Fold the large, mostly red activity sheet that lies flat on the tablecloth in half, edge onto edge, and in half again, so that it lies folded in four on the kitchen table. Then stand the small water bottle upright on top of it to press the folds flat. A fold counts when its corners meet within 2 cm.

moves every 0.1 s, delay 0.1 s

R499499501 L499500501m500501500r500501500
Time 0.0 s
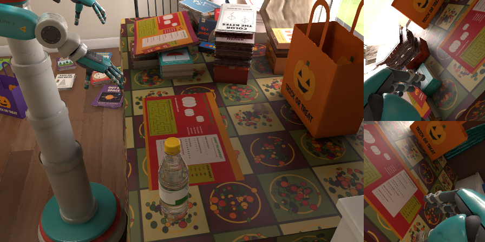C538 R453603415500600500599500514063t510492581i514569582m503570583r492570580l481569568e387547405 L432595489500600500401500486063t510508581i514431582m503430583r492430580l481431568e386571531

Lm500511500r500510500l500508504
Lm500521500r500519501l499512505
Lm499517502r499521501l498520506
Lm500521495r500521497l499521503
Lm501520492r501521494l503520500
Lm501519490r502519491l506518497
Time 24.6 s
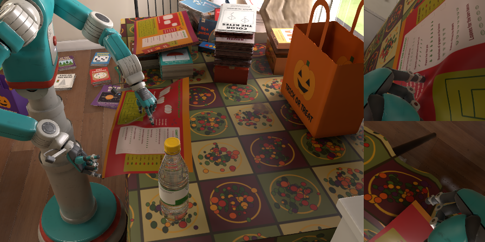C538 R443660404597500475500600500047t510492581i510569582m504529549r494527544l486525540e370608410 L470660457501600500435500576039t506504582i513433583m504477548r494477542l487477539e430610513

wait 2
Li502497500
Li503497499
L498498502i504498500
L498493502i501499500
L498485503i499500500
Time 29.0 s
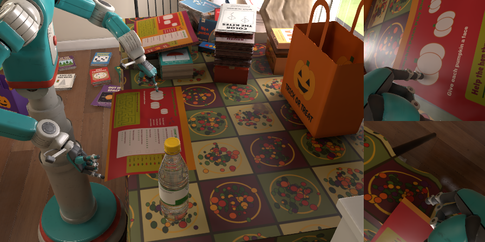C538 R443660404597500475500600500047t510492581i510569582m504529549r494527544l486525540e370608410 L468658499484599506408483536034t509497583i514430582m504477548r494477542l487477539e426610547

L499490502488491499500
L498493502485489499500
L498494503485488498500
L498495502485488498500
L497496501484489498500
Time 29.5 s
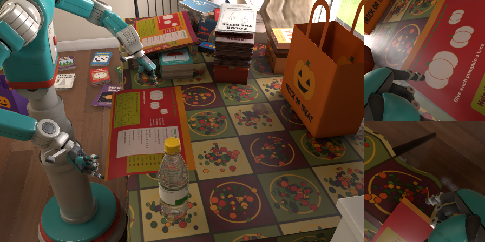C538 R443660404597500475500600500047t510492581i510569582m504529549r494527544l486525540e369608410 L468654499487597481403492522033t509497583i514430582m504477548r494477542l487477539e421613553

L497497500484489498500
L497497500485489498500
L497499499485489498500
L496502499485489498500
L496503499485489499500
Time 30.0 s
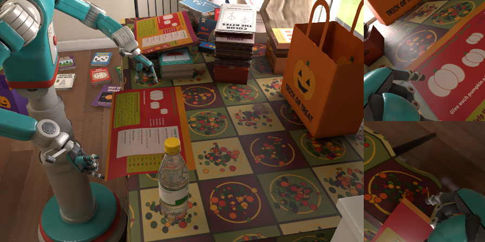C538 R443660404597500475500600500047t510492581i510569582m504529549r494527544l486525540e370608410 L467653498497588453400498503033t509497583i514430582m504477548r494477542l487477539e414618556

L496503499485489499500
L498502500491493499500
L499501501497498499500
hold
hold
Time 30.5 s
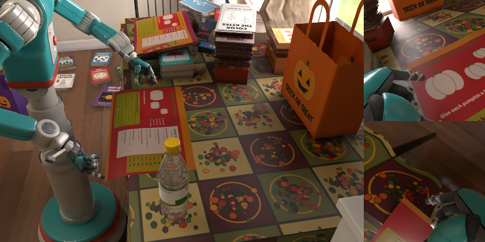C538 R443660404597500475500600500047t510492581i510569582m504529549r494527544l486525540e370608410 L467654497504579439400499491033t509497583i514430582m504477548r494477542l487477539e409621555

Lt504512497
hold
hold
Lt501505499
hold
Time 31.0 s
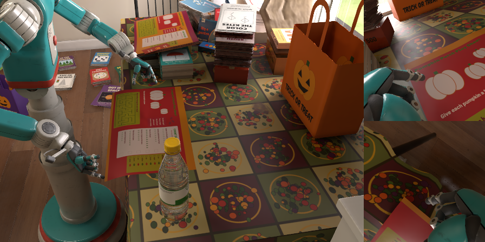C538 R443660404597500475500600500047t510492581i510569582m504529549r494527544l486525540e370608410 L467654497504579439400499491045t513509581i514430582m504477548r494477542l487477539e409621555

hold
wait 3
R502504502500504500500t500508501i500495501
R506509502500507500500
R511507500i500494501
R513502497t500505500i500495500
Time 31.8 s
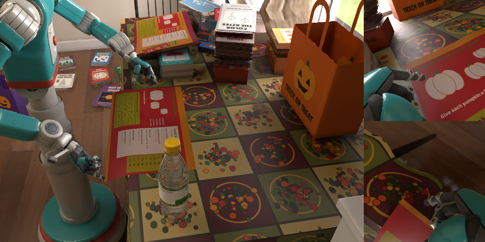C538 R445662404595500469500600500038t510499582i510565583m504529549r494527544l486525540e373612411 L467654497504579439400499491046t513510581i514430582m504477548r494477542l487477539e409621555

R508499497i500495500
R502499499t500503500i500496500
Rt500504500i500496500
Rt500504500i500496500
Rt500504500i500496500
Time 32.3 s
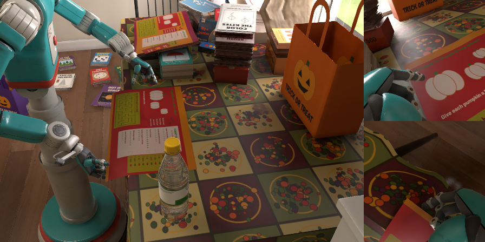C538 R448662403595500469500600500029t510505582i510557583m504529549r494527544l486525540e375612410 L467654497504579439400499491046t513510581i514430582m504477548r494477542l487477539e409621555

Rt500504500i500496500
Rt500504500i500496500
Rt500504500i500495500
Rt500504500i500495500
Rt500504500i500495500
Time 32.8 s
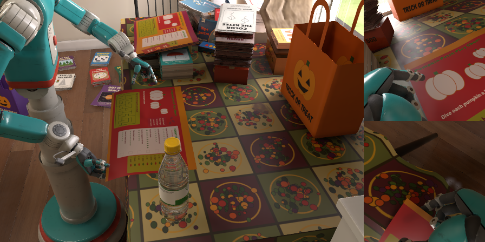C538 R448662403595500469500600500020t510510582i510551583m504529549r494527544l486525540e375612410 L467654497504579439400499491046t513510581i514430582m504477548r494477542l487477539e409621555

Rt500504500i500494500
Rt500504500i500494500
Rt500505500i500494500
Rt499505500i500494500
Rt499505500i500494500
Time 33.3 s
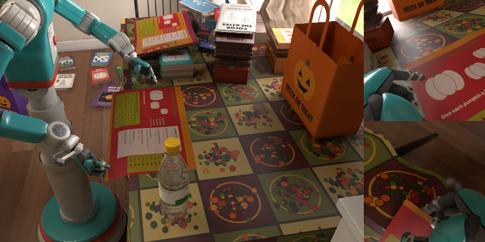C538 R448662403595500469500600500009t510517582i510543583m504529549r494527544l486525540e375612410 L467654497504579439400499491046t513509581i514430582m504477548r494477542l487477539e409621555

Rt500505500i501494500
Rt500505500i501494500
Rt500505500i501494499
Rt500505500i501494499
Rt500506500i500495498
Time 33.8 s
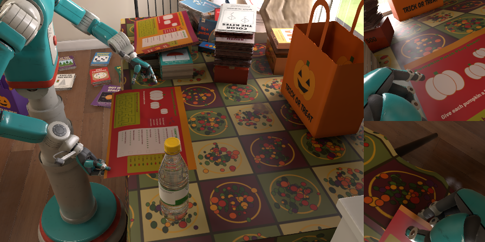C538 R448662403595500469500600500000t510524582i511534583m504529549r494527544l486525540e375612410 L467654497504579439400499491046t513509581i514430582m504477548r494477542l487477539e409621555

Rt500506500i500496499
Rt500508499i500495498
R499499501t501509498
R498499501i500497499
R498499501t502514496i502491497m500500499r500500499l501501499
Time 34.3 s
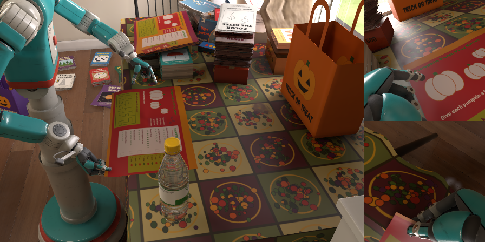C538 R448662403595500469500600500000t509526583i511534583m504529549r494527544l486525540e375612410 L467654497504579439400499491046t513509581i514430582m504477548r494477542l487477539e409621555

Ri502490496m500500498r500500498l501500498
R499499501
Rm500500498r500500498l500500498
Rm500500498r500500498
hold
Rm500500498r500500498l500500499
R499496501495500499500
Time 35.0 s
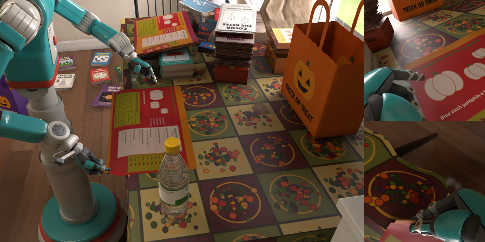C538 R448662403595500469500600500000t508528583i513533583m504529546r494526540l486526537e374612410 L467654497504579439400499491046t513509581i514430582m504477548r494477542l487477539e409621555

R499490501488500499500m500500498r500501499l500501499
R499487502483500499500
R499486503481500498500
R499485503480500498500 L499505501
R498485504480500499500 L500516502500500499500
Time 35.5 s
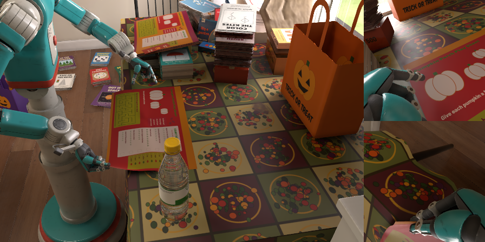C538 R448657404595491470501597475000t508529583i513533583m504530545r494527539l486527536e373614412 L467654497504579439400499491046t513509581i514430582m504477548r494477542l487477539e409621555

R498486505480500499500 L501520502
R498487506481500498500 L500515501e502502497
R499487507481499498500 L499508500
R498486507480499499500
R498487508480499499500
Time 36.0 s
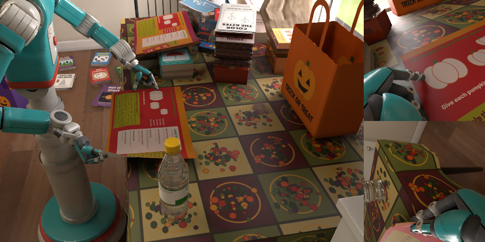C538 R448649407595479476503581442000t507529583i513532583m504530545r494527539l486527536e372617415 L467661498505579439400500491046t514510581i515431582m504477548r494477542l487477539e409623554

R499488509481499498500 L499501500t497499500
R499488509481499498500e503504503 Lt496498500
R498488509480499499500 Lt495495501
R498488510480499499500 Lt495491502
R498489512481499498500 Lt495486503
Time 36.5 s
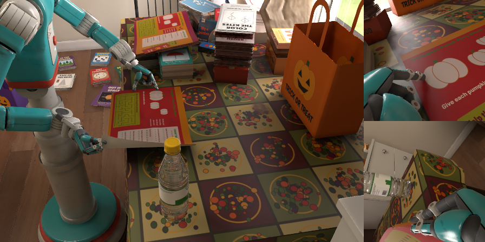C538 R447643412595471487505554416000t507529582i513532582m504530545r494527539l486527536e372619417 L467661498505579439400500491046t514510580i515430582m504477548r494477542l487477539e409622554

R497489512481499498500 Lt494482503
R498489513481499499500 Lt494480502
R498489514481499499500 Lt493479501
R498490514480499499500 Lt494481501
R497491514480498499500 Lt495484500
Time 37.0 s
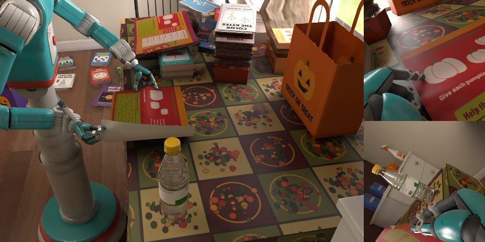C538 R446637419595467500507522403000t507530582i513532582m504530545r494527539l486527536e373621420 L467661498504579439400499491038t515501582i514430582m504477548r494477542l487477539e409622554

R497490515481498498500 Lt495488500
R498490517481498498500 Lt496494500
R498491518481498499500 Lt496501500
R497492519480498499500 Lt496508499
R496492519480498499500e503501499 Lt496513496
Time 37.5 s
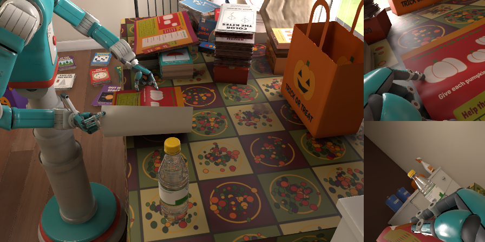C538 R446632428594469515511485402000t507530582i513532582m504530545r494527539l486527536e373622421 L467661498505579439400499491034t517498582i515430582m504477548r494477542l487477539e409622554

R496492520481498499500e503501499
R496493522481498499500e502502501 Lt497506498
R496494525481498499500e502503503 Lt501497501
R496494528481498499500 Lt505491503
R496495530481497499500 Lt507487503
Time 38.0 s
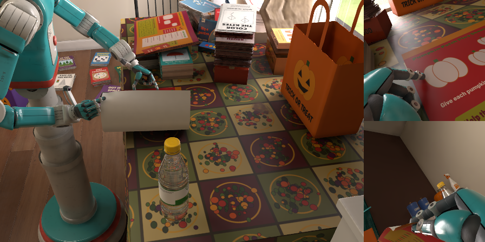C538 R444629441593476528513452414000t506530582i513532582m504530545r494527539l486527536e374623422 L467661498505579439400500491044t515508580i515430582m504477548r494477542l487477539e409623554

R495497532480497499500 Lt507487502
R495498533480497499500 Lt497503500
R496500533481497500500 Lt493511499
R496502533481497500500
R495505534481497500500 Lt492510497
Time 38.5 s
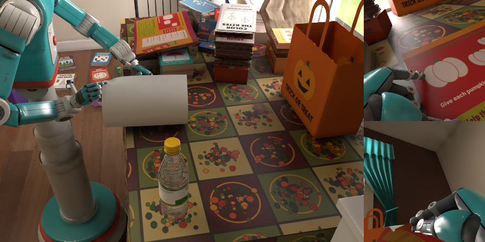C538 R443628459591488539517424437000t506530582i513532582m504530545r494527539l486527536e374626426 L467661498505579439400500491041t518504582i515430582m504477548r494477542l487477539e409623554

R495508536481496500500 Lt491510495
R495511538481496500500 Lt491510494
R495515537481496500500 Lt490504497
R495518535481496500500 Lt492497501
R495522532481496501500 Lt499496502
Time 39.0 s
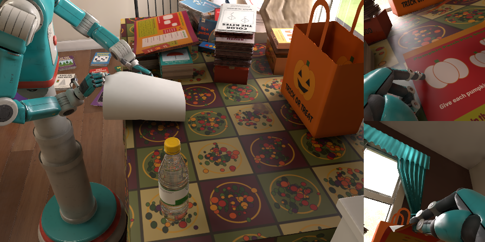C538 R441635479589504546521407469000t506531582i513532582m504530544r494527539l486527536e376630433 L467661498505579439400500491050t511514578i515430582m504477548r494477542l487477539e409623554

R495528531481496501500 Lt501496503
R497535527481496501500
R498542520481495502500 Lt500496502
R498535512485496502500
R498518504493498501500
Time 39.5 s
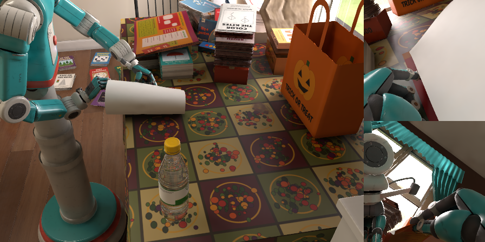C538 R440653493585523548524403504000t506531582i513532582m504530544r494527539l486527536e381634441 L467661498505579439400500491049t513513580i515430582m504477548r494477542l487477539e409623554

hold
hold
hold
R500499500
hold
hold
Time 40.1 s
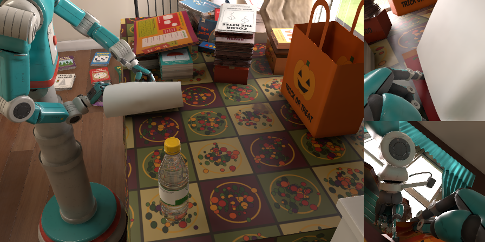C538 R440656493584525548525403507000t506531582i513532582m504530544r494527539l486527536e382634441 L467661498505579439400500491049t513513580i515430582m504477548r494477542l487477539e409623554

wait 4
L499496501504500500500
L499491504509500500500
R499500501500501500500 L498489513513500501500t500498501
R498500504500502500500 L497488522516501501500
R498500505500503500500 L498474517513506500500
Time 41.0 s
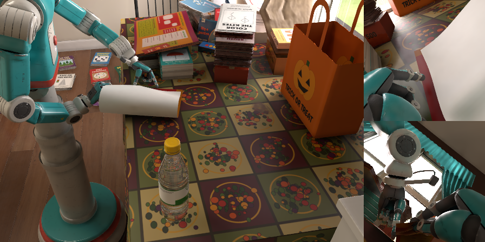C538 R440656494584525547525403507000t506531582i513532582m504530544r494527539l486527536e381635442 L467658502504587451400500492046t512510581i514430582m504477548r494477542l487477539e410619557

R499499505500503500500 L499459504509512499500
L499456490507516498500
L498461478506517498500
L498476465506516499500
L498490454506516499500
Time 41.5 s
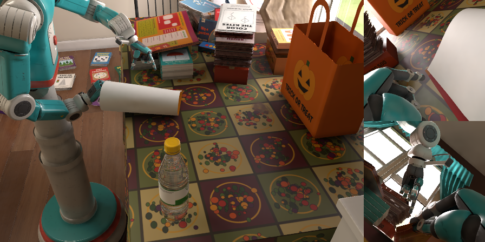C538 R440656496586526545525404506000t506531582i513532582m504530544r494527539l486527536e381635444 L466639500497594465401503516045t513509581i514430582m504477548r494477542l487477539e420610557

L498496449506516498500e527497465
L498497449506516498500
L498497449506516498500
R499500500 L498498453506515499500
L498499471504510499500
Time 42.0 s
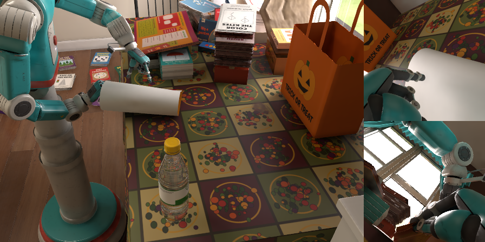C538 R440656495586526545525404506000t506531582i513532582m504530544r494527539l486527536e381635444 L465637473491597478411502545045t513509581i514430582m504477548r494477542l487477539e431608536

L498499490
hold
hold
hold
hold
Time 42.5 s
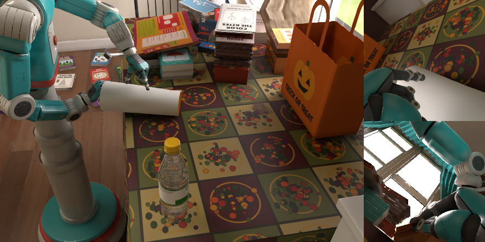C538 R440656495586525545525403506000t506531582i513532582m504530544r494527539l486527536e381635444 L465637468491598481413502550045t513509581i514430582m504477548r494477542l487477539e432608534

R500499504500501500500 L495506495500505500500
R500499507500502500500 L491512489500510500500
R500500509500503500500 L489514487501512500500
R500500508 L490514488501511499500
R500499505 L493508492500507500500
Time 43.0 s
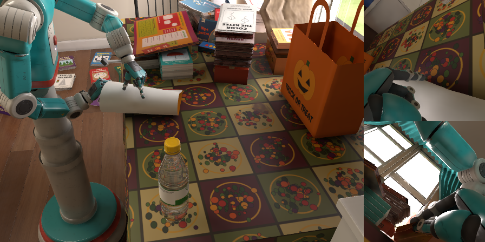C538 R440656498587526542526404505000t506531582i513532582m504530544r494527539l486527536e381635448 L461643463488598483422501563045t513509581i514430582m504477548r494477542l487477539e431610531

R500500502 L497503498500503500500
L499500500
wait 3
L499499500
hold
hold
L503510499500498500500
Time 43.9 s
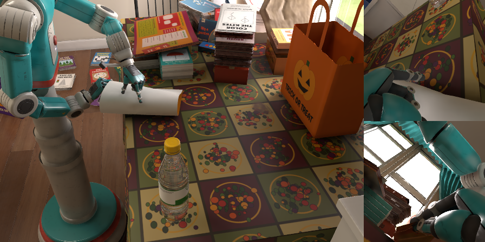C538 R441656499587526542526404505000t506531582i513532582m504530544r494527539l486527536e381635448 L461644463488598484424501565045t513509581i514430582m504477548r494477542l487477539e431610530

L506522499500497500500
L505527499500497500500
L502528500
L500526500
L500522501
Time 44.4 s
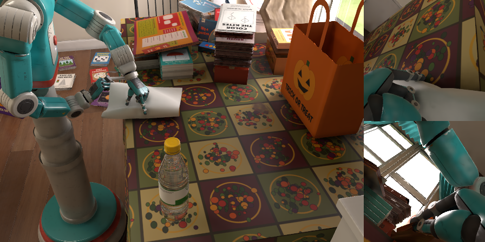C538 R441656499587526542526404505000t506531582i513532582m504530544r494527539l486527536e381635448 L463657462488598483422501562046t513509581i514430582m504477548r494477542l487477539e428615526

L499513501
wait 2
L498502500
hold
Lt498499501
Lt497498501
Lt496497501
hold
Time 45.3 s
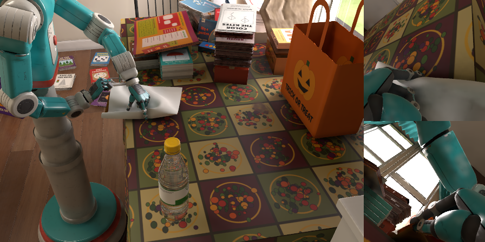C538 R441656499587526542526404505000t506531582i513532582m504530544r494527539l486527536e381635448 L463660462488598483422501562046t513510581i515429582m504477547r494477542l487477539e428616525

Lt495496501
L499494500t494496500
L499484500t493495500
L499474503t497499500e508489510
L499468507t501502500
L499471510t503503500
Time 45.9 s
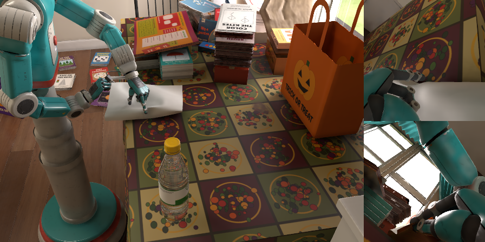C538 R441656499587526542526404505000t506531582i513532582m504530544r494527539l486527536e381635448 L463651463488598483422501562043t507507581i514430582m504477548r494477542l487477539e430612529

L499478511
L498487509
hold
hold
hold
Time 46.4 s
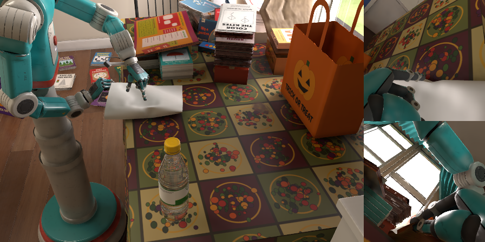C538 R441656499587526542526404505000t506531582i513532582m504530544r494527539l486527536e381635448 L463645467488598483422501562045t510508581i514430582m504477548r494477542l487477539e431610533

L501500498498493500500
L503501497496486501500
L503501497494484502500
L503501497494484502500
L503501496495483501500
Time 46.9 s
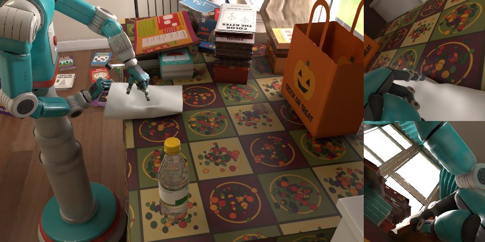C538 R441656499587526542526404505000t506531582i513532582m504530544r494527539l486527536e381635448 L465645465490596474410503543045t510508581i514430582m504477548r494477542l487477539e429613531

L502501496495483501500
L502501496494484501500
L503501496494484502500
L503501497495484502500
L502502497495484501500
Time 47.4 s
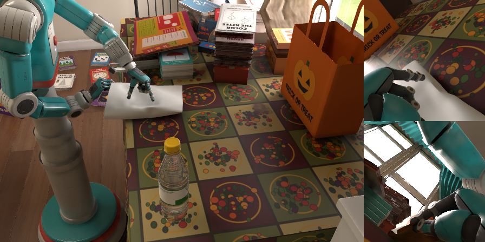C538 R441656499587526542526404505000t506531582i513532582m504530544r494527539l486527536e381635448 L467646463497593463401502514045t510508581i514430582m504477548r494477542l487477539e426618527

L503502497495483501500e497503491
L503502496495484501500
L501508496497490501500e502498494
R499500499 L499515496e504496496
R499500497 L500517495e503495495
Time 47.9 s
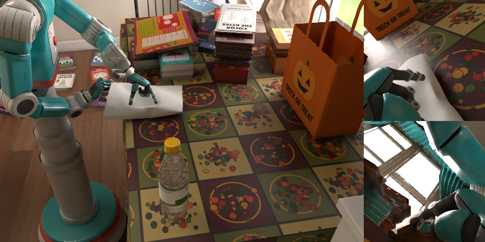C538 R441656499587526542526404505000t506531582i513532582m504530544r494527539l486527536e381635448 L469650460504590457400500492044t510508581i514430582m504477548r494477542l487477539e426618523

R498499495 L500516493e503495492
R497499494499499500500 L499515492e502496490
R497500493499498500500 L500514492e499499488
R497500493500498500500 L500515492e497501487
R498499494 L499515493
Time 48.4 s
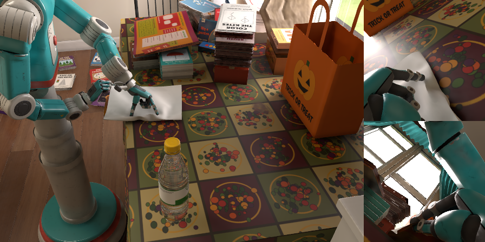C538 R440656495586526544526404507000t506531582i513532582m504530544r494527539l486527536e380635444 L469658456504590457400501492047t510510580i514429582m504477548r494477542l487477539e426617517

R499499497 L499510496
hold
hold
Lt500497501
R499499500500499499500
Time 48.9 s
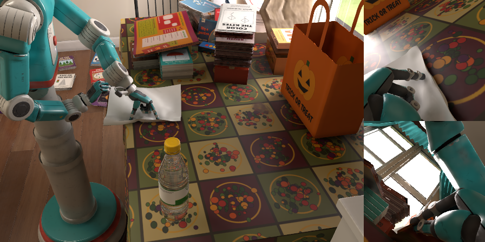C538 R440656494586526544526404506000t505531582i513532582m504530544r494527539l486527536e380635444 L469660455503590456400500493049t510512580i515430582m504477548r494477542l487477539e426617515

hold
R499500500500500500500
hold
L498499500
L498491501
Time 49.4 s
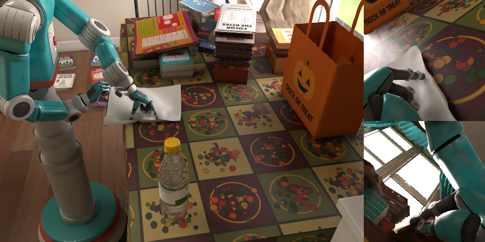C538 R439656494586526544525404506000t506531582i513532582m504530544r494527539l486527536e380635443 L469660455503590457400500493049t510512580i515429582m504477548r494477542l487477539e426617516

L502483502499501499500
L510480502497503499500
L516484501496505500500
L518492501496506500500
L516498501496505499500
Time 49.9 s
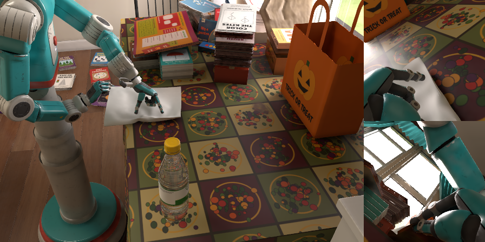C538 R439656494586526544525404506000t506531582i513532582m504530544r494527539l486527536e380635443 L475653455500588452400500499045t510509581i514430582m504477548r494477542l487477539e429613517

hold
L501499501
L499499501
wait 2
L498505499500499500500
R499499500 L497511498
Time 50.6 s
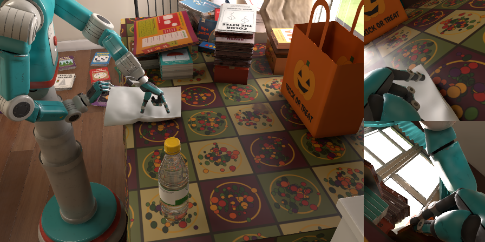C538 R439656494586526544525404506000t506531582i513532582m504530544r494527539l486527536e380635443 L478653455500587450400501501045t510509581i514430582m504477548r494477542l487477539e429613516

R499499499 L497514497500499500500
R499500499 L498513498
L499511499
R499500500 L499509499
L499506500
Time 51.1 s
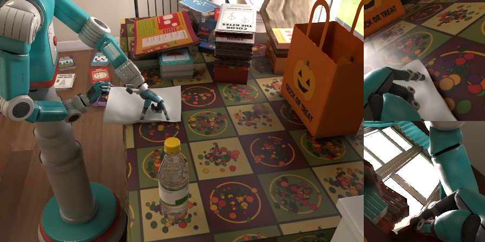C538 R439656494586526544525404506000t506531582i513532582m504530544r494527539l486527536e380635443 L478660454500587450400500500048t513512580i514431582m504477548r494477542l487477539e427614511

hold
R499499500
hold
hold
hold
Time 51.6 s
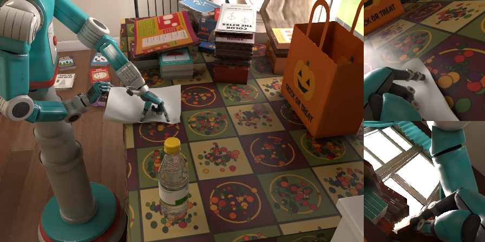C538 R439656494586526544525404506000t506531582i513532582m504530544r494527539l486527536e380635443 L478661454500587450400500500048t514512580i515430582m504477548r494477542l487477539e426614510

hold
hold
hold
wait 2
L498494501
L496486502
